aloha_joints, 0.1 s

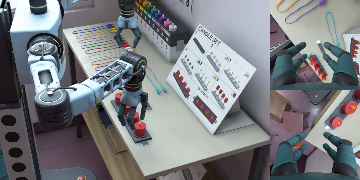R joints 91 88 -88 132 92 -92 -8, 350 -320 161, 0 0 -100, 62 78 0, 43, tips 19 -30 131, 19 30 131, -19 30 132, -19 -30 131. L joints 89 56 -80 122 -86 98 54, 394 182 192, 0 0 -100, 97 -23 0, 44, tips 19 30 131, 19 -30 130, -19 -30 130, -19 30 131. Torso joints 678. Base. Camera 207 -1400 1015, 11 82 -56, 99 -14 0
[1.557, 0.976, -1.402, 2.137, -1.494, 1.707, 0.934, 0.39, 0.019, 0.030, 0.131, 0.019, -0.030, 0.130, -0.019, -0.030, 0.130, -0.019, 0.030, 0.131, 1.587, 1.535, -1.531, 2.297, 1.608, -1.610, -0.135, 0.39, 0.019, -0.030, 0.131, 0.019, 0.030, 0.131, -0.019, 0.030, 0.132, -0.019, -0.030, 0.131, 0.678, 0.000, 0.000, 0.000]

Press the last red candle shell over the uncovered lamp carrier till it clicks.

done
